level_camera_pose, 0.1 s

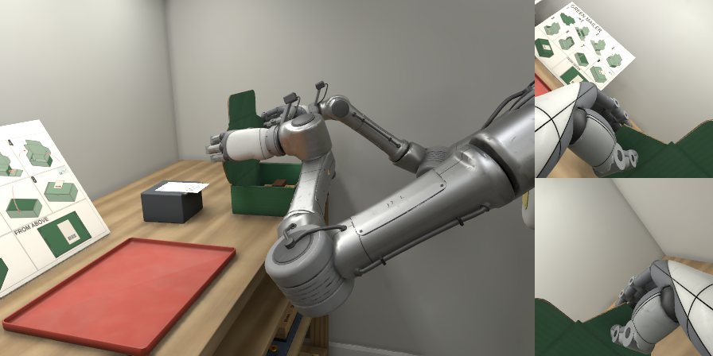R -19 187 1324, -80 26 -54, -56 0 83, 24, tips 16 32 133, 25 70 135, 6 73 135, -11 73 131. L -105 190 1017, -41 26 88, 91 0 42, 29, tips 15 -28 134, 25 -72 135, 7 -74 135, -11 -73 132. Base. Camera 1226, -1 26 97, 100 4 0
R495547581420526446444500583024t500500500i500500500m500500500r500500500 L474547504459526588591500542029t500500500i500500500m500500500r500500500 B500500500

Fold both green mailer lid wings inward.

R495547581420526445444500583026t499498500i500501501m500499501 L474547504460526588591500542026t500498499i500502499m500501500
